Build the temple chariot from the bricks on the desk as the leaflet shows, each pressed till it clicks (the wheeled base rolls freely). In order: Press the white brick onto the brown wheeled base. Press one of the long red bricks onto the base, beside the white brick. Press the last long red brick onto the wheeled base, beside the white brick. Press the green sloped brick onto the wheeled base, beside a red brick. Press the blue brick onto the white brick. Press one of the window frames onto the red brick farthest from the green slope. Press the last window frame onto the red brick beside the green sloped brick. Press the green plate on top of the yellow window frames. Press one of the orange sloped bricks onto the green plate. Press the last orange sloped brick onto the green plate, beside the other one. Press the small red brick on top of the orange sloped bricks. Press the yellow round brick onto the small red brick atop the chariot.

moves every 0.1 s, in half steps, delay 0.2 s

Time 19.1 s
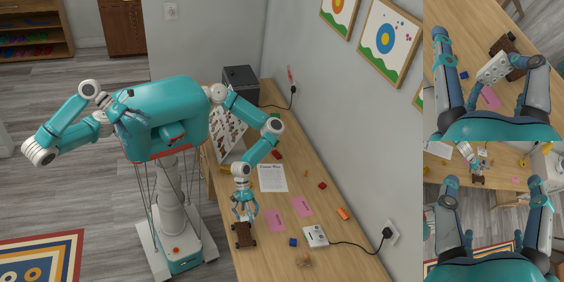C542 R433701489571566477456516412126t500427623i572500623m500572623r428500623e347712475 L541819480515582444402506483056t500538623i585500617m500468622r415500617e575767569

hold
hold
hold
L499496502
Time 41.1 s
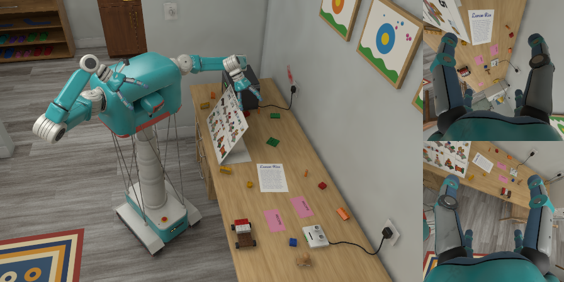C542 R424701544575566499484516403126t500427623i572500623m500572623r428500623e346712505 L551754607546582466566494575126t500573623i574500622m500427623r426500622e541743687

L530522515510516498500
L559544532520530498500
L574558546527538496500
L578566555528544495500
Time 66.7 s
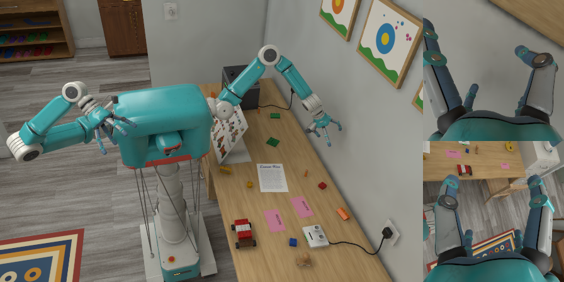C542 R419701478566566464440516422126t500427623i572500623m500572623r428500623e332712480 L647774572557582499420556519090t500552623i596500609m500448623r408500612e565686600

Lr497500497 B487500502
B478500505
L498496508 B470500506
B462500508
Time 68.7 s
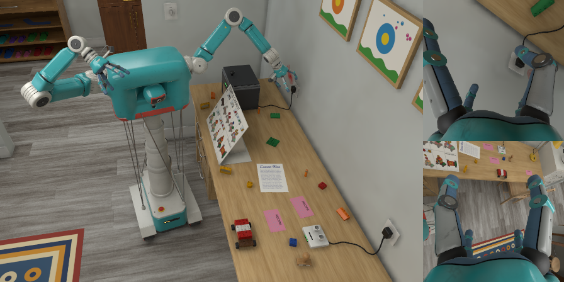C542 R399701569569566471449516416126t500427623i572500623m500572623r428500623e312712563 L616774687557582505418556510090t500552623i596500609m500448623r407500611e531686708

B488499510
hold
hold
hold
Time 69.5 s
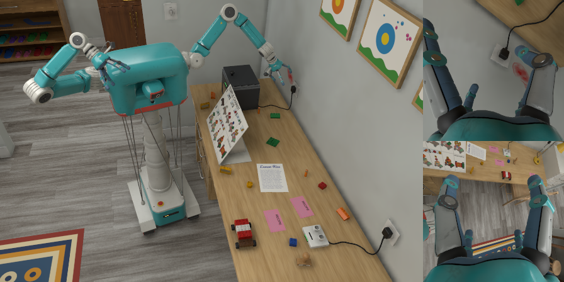C542 R399701580570566473452516414126t500427623i572500623m500572623r428500623e312712570 L611774705557582507418556508090t500552623i596500609m500448623r407500611e526686722

hold
hold
L499538502499500509500t500498500m500503500r497500497 B500500500
L499580502500500517500t500496500m500507500
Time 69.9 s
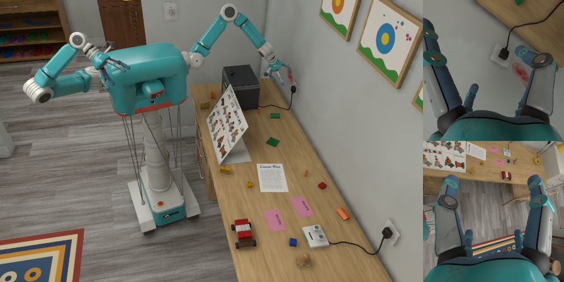C542 R399701579570566473452516414126t500427623i572500623m500572623r428500623e312712570 L611774705557582507418556508090t500552623i596500609m500448623r407500611e526686722

L502602501501498523500t500483498i497500503m500525497r499500499
L502610501500498524500t500498500i501500500m500505500r497500497
L499612502499498526500t500502500m500495500r498500498
L499612502499498526500m500489501r498500498
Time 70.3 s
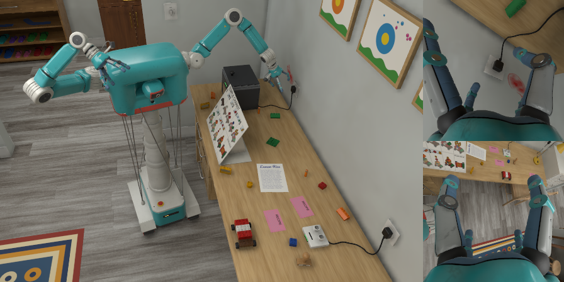C542 R399701580570566473452516414126t500427623i572500623m500572623r428500623e312712570 L610785705549587508413549508082t500549623i596500609m500453623r407500612e534694721

L499612502500500524500
L499612502500500524500r498500498
L499608502500498524500
L499600502501498523500
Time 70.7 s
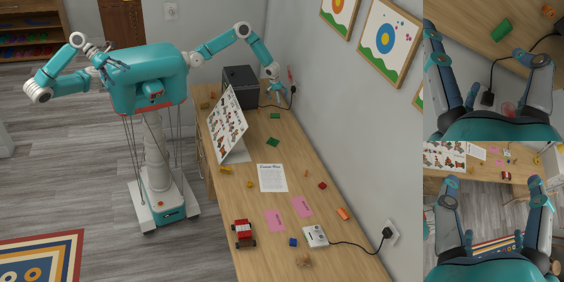C542 R399701580570566473452516414126t500427623i572500623m500572623r428500623e312712570 L610814705529595508404528506080t500547623i595500610m500453623r409500613e547711717

L499582502500500517500
L500560500499500512500r496500497
L500530500500500507500
hold
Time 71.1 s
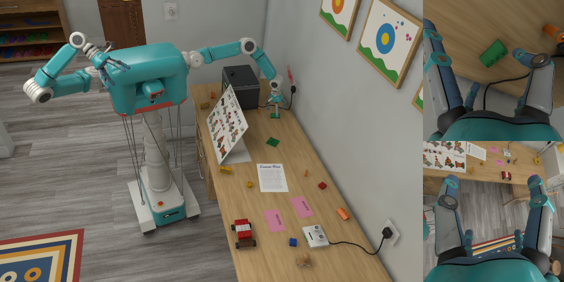C542 R399701580570566473452516414126t500427623i572500623m500572623r428500623e312712570 L609837705512599508401512506081t500547623i595500610m500453623r410500614e554731711

Lr497500497
Lr497500497
L500498503r497500497
L504502505500498500500
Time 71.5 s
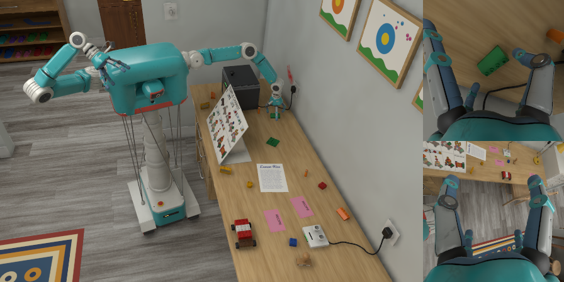C542 R399701580570566473452516414126t500427623i572500623m500572623r428500623e312712570 L609841705509599508401508506081t500547623i595500610m500453623r407500611e555736710

L504506508
L504514508
L502522504
L502524501
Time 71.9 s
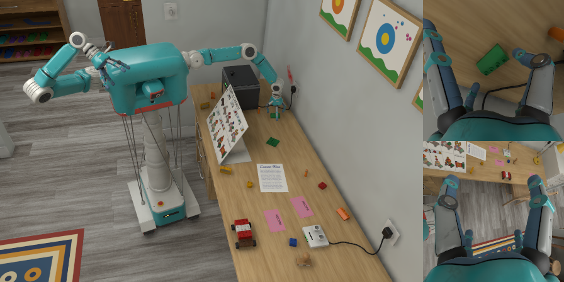C542 R399701580570566473452516414126t500427623i572500623m500572623r428500623e312712570 L610842706509599508400509505081t500547623i595500610m500453623r407500611e555737709

L502520501
L500512500
L500506500
hold
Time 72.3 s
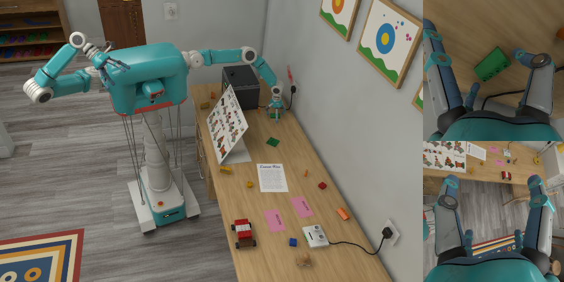C542 R399701580570566473452516414126t500427623i572500623m500572623r428500623e312712570 L611847707509599508400508505081t500547623i595500610m500453623r407500611e555742708

hold
hold
Lt500492500i501500499m500508500
Lt500488500m500512500
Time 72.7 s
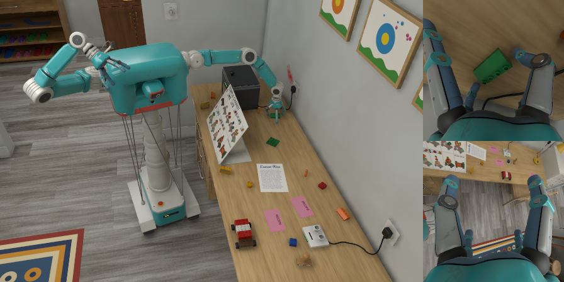C542 R399701580570566473452516414126t500427623i572500623m500572623r428500623e312712570 L611848706509599508400509505081t500547623i595500610m500453623r407500611e555744708

Lt500488500m500512500
Lm500508500
Lt500490497i501500499m500516496r498500498
Lt500476491i498500501m500535485r500500499
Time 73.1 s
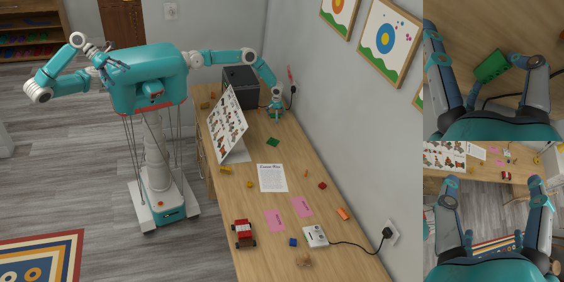C542 R399701580570566473452516414126t500427623i572500623m500572623r428500623e312712570 L611848706509599508400509505062t500537623i595500610m500462623r407500611e555744708

Lt500465481i496500503m500548470r503500502
Lt500465481i495500504r504500503
Lt500464481i496500503m500548470r503500502
Li497500502r502500501
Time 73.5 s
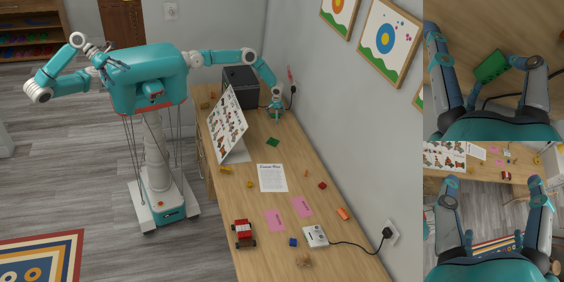C542 R399701580570566473452516414126t500427623i572500623m500572623r428500623e312712570 L611848706509599508400509505057t500535623i591500613m500464622r410500614e555743708

hold
hold
L497454498
L491408491498498499500i502500499r497500498
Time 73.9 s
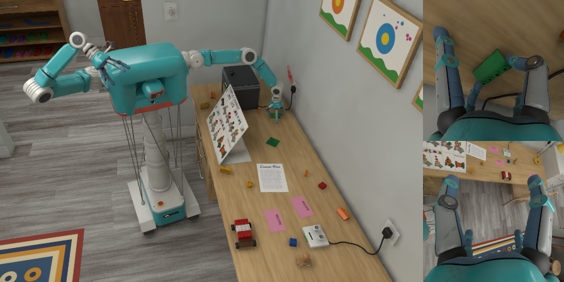C542 R399701580570566473452516414126t500427623i572500623m500572623r428500623e312712570 L611848706509599508400509505056t500534622i584500618m500464622r417500619e555743708

L482388477497496498500
L470390459494496498500
L460398443491494496500
L450410431488492496500
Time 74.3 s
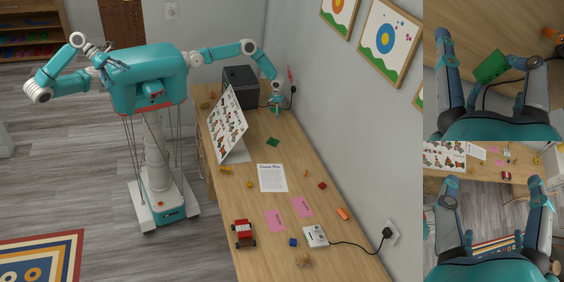C542 R399701580570566473452516414126t500427623i572500623m500572623r428500623e312712570 L609833704510599507401510503056t500534622i584500618m500464622r418500620e553728712

L442422423486492495500
L438432418485490494500
L436434414483490496500e469456520
L437434415483490496500
